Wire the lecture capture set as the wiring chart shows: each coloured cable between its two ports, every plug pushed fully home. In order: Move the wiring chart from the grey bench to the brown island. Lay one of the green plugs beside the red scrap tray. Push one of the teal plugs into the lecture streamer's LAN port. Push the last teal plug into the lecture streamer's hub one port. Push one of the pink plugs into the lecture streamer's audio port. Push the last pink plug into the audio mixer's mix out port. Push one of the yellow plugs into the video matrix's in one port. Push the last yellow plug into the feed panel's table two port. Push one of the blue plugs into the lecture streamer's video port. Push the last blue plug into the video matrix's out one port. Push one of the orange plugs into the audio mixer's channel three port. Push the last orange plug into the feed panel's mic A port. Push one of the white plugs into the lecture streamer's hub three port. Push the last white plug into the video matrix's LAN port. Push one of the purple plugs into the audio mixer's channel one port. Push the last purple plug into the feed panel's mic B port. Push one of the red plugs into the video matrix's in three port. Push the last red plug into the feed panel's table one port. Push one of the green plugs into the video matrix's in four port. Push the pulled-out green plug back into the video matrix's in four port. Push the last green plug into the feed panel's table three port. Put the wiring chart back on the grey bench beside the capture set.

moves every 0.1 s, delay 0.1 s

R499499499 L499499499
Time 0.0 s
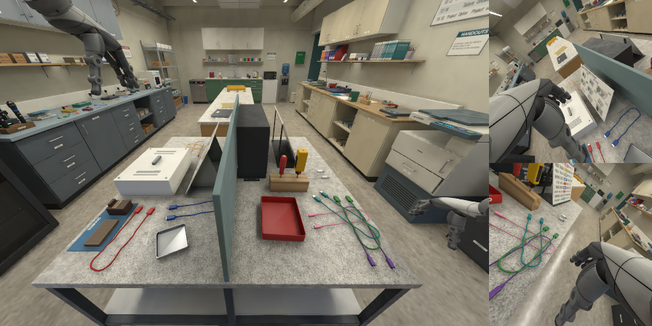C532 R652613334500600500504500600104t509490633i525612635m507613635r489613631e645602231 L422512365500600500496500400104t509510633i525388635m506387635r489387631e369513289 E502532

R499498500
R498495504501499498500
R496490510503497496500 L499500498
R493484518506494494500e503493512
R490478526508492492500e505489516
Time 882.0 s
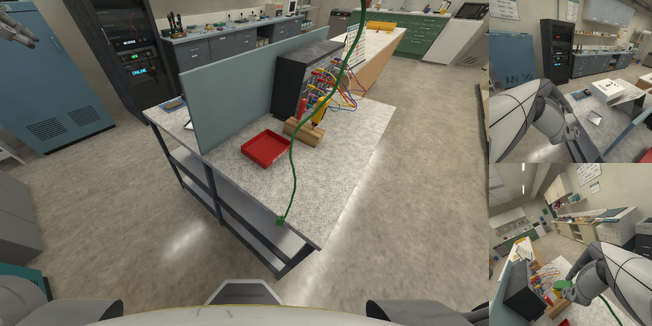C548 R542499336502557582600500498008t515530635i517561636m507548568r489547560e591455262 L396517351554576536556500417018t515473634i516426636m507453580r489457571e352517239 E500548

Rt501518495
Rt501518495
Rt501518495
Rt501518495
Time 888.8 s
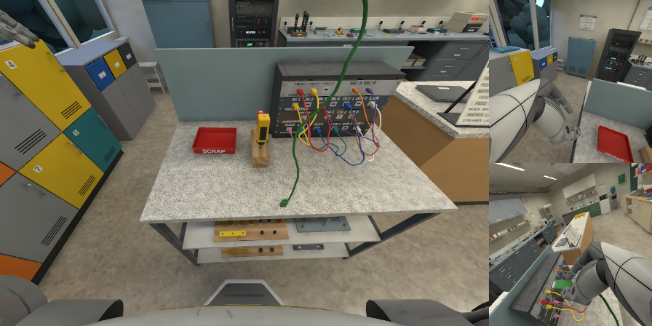C548 R542499336502557582600500498008t515530635i518561636m507548568r489547560e590455263 L397517351554576536556500417018t515473634i516426636m507453580r489457571e351517239 E500548

Rt501518495 B507429506
Rt501518495 B507432506
Rt501518495 B506436506
Rt501518495 B506440506
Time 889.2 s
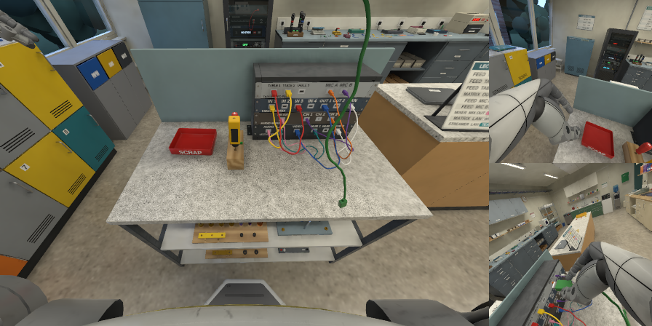C548 R542499336502557582600500498008t515530635i518561636m507548568r489547560e590455262 L396517351554576536556500417018t515473634i516426636m507453580r489457571e351517239 E500548

Rt501518495 B506445505
Rt501518495 B505450504
Rt501518495 B504456504
Rt501518495 B504462504
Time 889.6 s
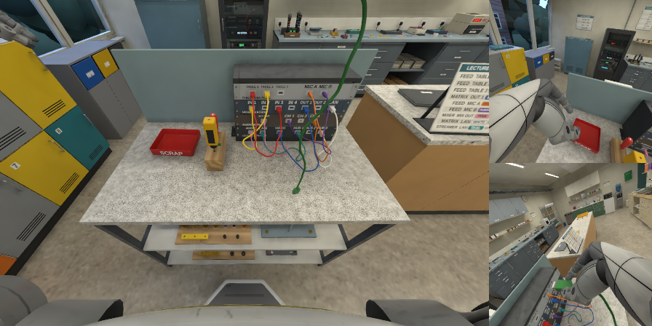C548 R542499336501557582600500498008t515530635i518561636m507548568r489547560e590455263 L396517351554576536556500417018t515473634i516426636m507453580r489457571e351517239 E500548

Rt501518495 B504468503
Rt501518495 B503475502
Rt501518495 B502482502
Rt501518495 B501489501
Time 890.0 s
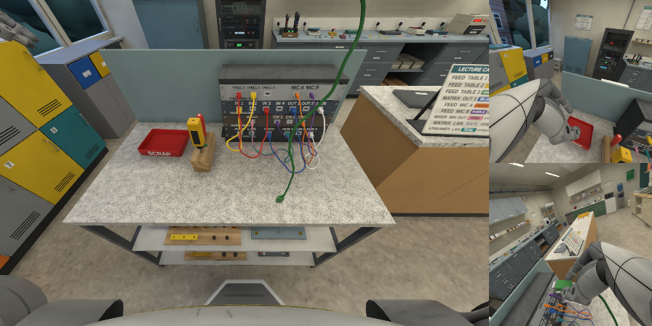C548 R542499336501557582600500498008t515530635i518561636m507548568r489547560e590455263 L396517351553576536556500417018t515473634i516426636m507453580r489457571e351517239 E500548

Rt501518495
Rt501518495
Rt501518495
Rt501518495
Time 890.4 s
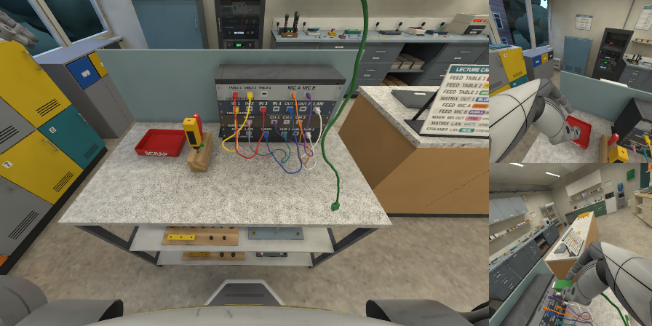C548 R542499336501557582600500498008t515530635i518561636m507548568r489547560e590455263 L396517351554576536556500417018t515473634i516426636m507453580r489457571e352517239 E500548

Rt501518495
Rt501518495
Rt501518495
Rt501518495
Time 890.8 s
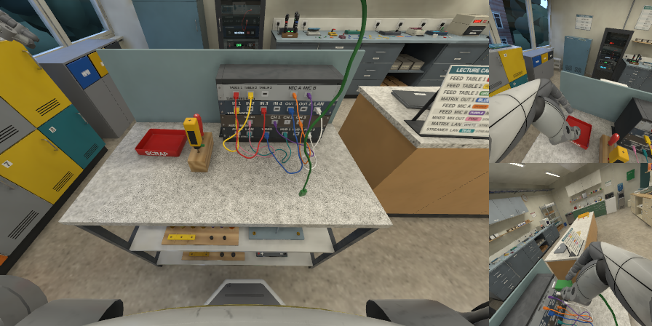C548 R542499336502557582600500498008t515530635i518561636m507548568r489547560e591455262 L397517351554576536556500417018t515473634i516426636m507453580r489457571e351517239 E500548

Rt501518495
Rt501518495
Rt501518495
Rt501518495
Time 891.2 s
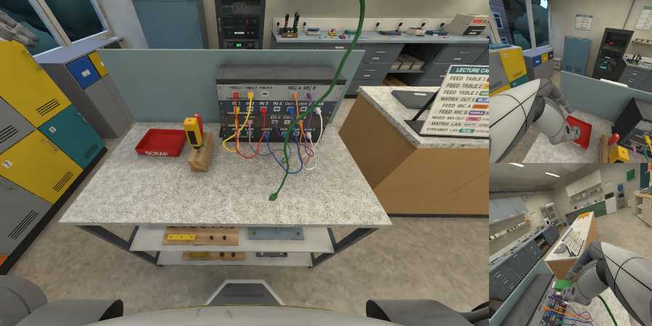C548 R542499336502557582600500498008t515530635i518561636m507548568r489547560e591455262 L396517351554576536556500417018t515473634i516426636m507453580r489457571e352517239 E500548

Rt501518495
Rt501518495
Rt501518495
Rt501518495
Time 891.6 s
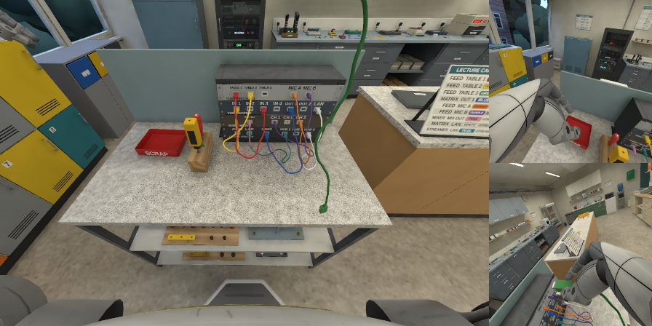C548 R542499336502557582600500498008t515530635i518561636m507548568r489547560e591455262 L397517351554576536556500417018t515473634i516426636m507453580r489457571e352517239 E500548

Rt501518495
Rt501518495
Rt501518495
Rt501518495
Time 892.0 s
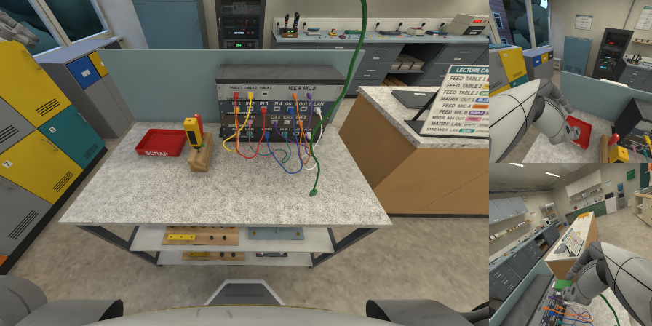C548 R542499336502557582600500498008t515530635i518561636m507548568r489547560e591455262 L396517351554576536556500417018t515473634i516426636m507453580r489457571e352517239 E500548

Rt501518495
Rt501518495
Rt501518495
Rt501518495
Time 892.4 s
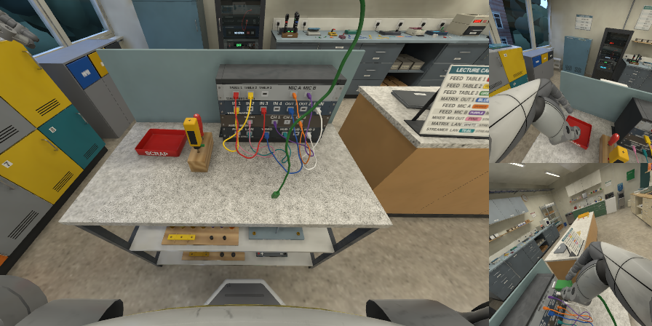C548 R542499336502557582600500498008t515530635i518561636m507548568r489547560e591455262 L396517351554576536556500417018t515473634i516426636m507453580r489457571e352517239 E500548

Rt501518495
Rt501518495
Rt501518495
Rt501518495
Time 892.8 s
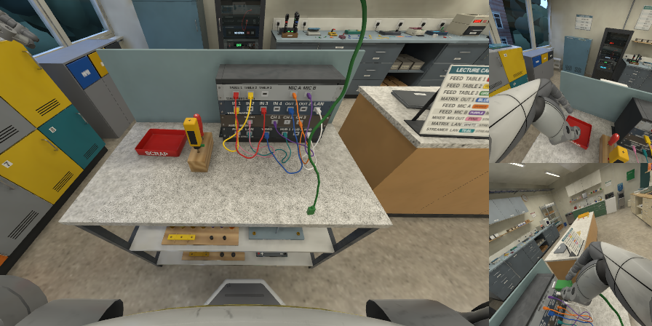C548 R542499336502557582600500498008t515530635i518561636m507548568r489547560e591455262 L396517351554576536556500417018t515473634i516426636m507453580r489457571e352517239 E500548

Rt501518495
Rt501518495
Rt501518495
Rt501518495
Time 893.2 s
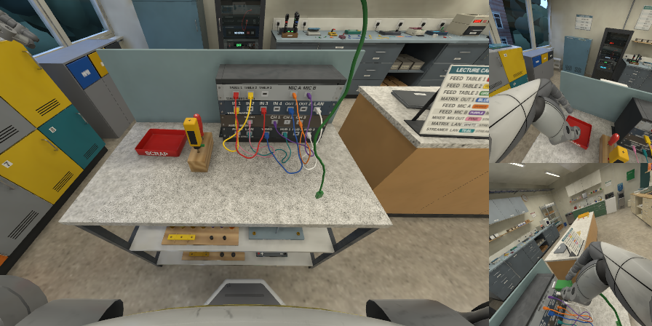C548 R542499336502557582600500498008t515530635i518561636m507548568r489547560e591455262 L396517351554576536556500417018t515473634i516426636m507453580r489457571e352517239 E500548

Rt501518495
Rt501518495
Rt501518495
Rt501518495
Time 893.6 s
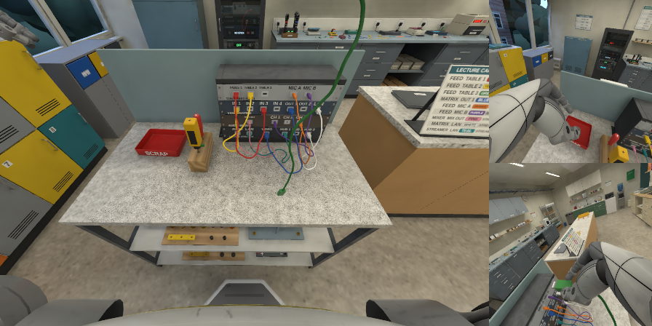C548 R542499336502557582600500498008t515530635i518561636m507548568r489547560e591455262 L396517351554576536556500417018t515473634i516426636m507453580r489457571e352517239 E500548

Rt501518495
Rt501518495
Rt501518495
Rt501518495
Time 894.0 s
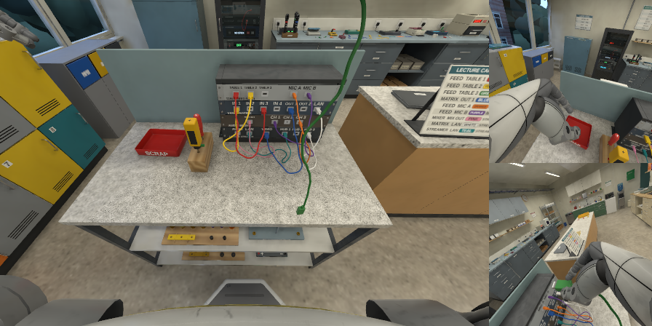C548 R542499336502557582600500498008t515530635i518561636m507548568r489547560e591455262 L396517351554576536556500417018t515473634i516426636m507453580r489457571e352517239 E500548

Rt501518495
Rt501518495
Rt501518495
Rt501518495
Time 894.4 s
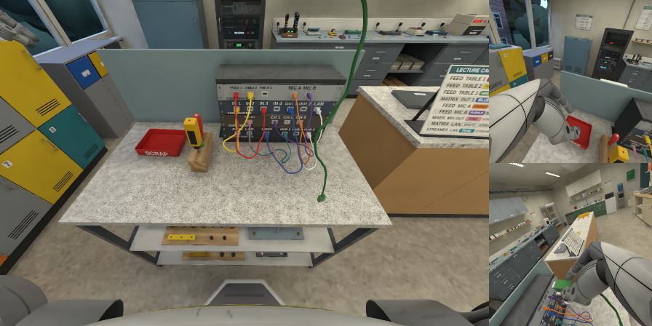C548 R542499336502557582600500498008t515530635i518561636m507548568r489547560e591455262 L396517351554576536556500417018t515473634i516426636m507453580r489457571e352517239 E500548

Rt501518495
Rt501518495
Rt501518495
Rt501518495
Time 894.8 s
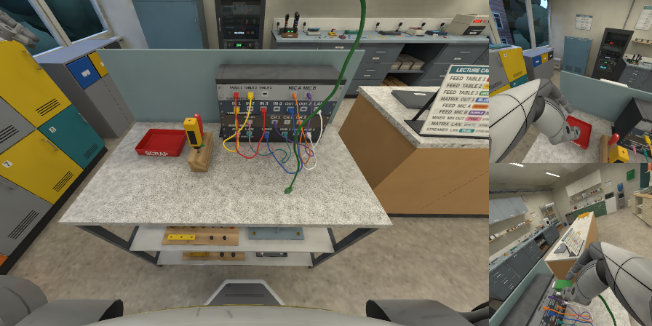C548 R542499336502557582600500498008t515530635i518561636m507548568r489547560e591455262 L396517351554576536556500417018t515473634i516426636m507453580r489457571e352517239 E500548

Rt501518495
Rt501518495
Rt501518495
Rt501518495
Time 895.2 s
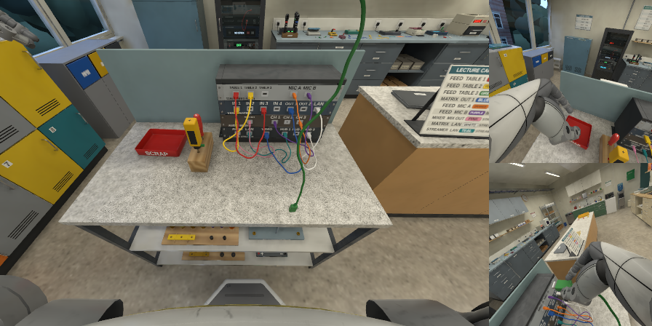C548 R542499336502557582600500498008t515530635i518561636m507548568r489547560e591455262 L396517351554576536556500417018t515473634i516426636m507453580r489457571e352517239 E500548

Rt501518495
Rt501518495
Rt501518495
Rt501518495
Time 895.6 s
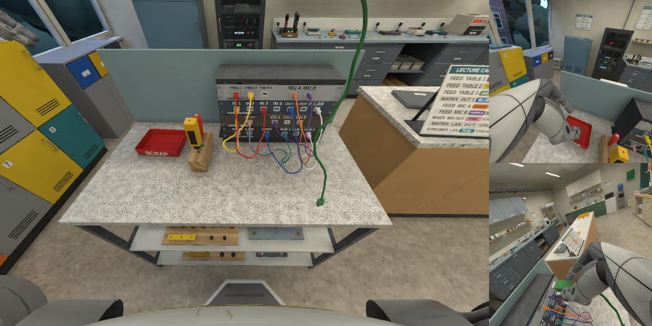C548 R542499336502557582600500498008t515530635i518561636m507548568r489547560e591455262 L396517351554576536556500417018t515473634i516426636m507453580r489457571e352517239 E500548

Rt501518495
Rt501518495
Rt501518495
Rt501518495
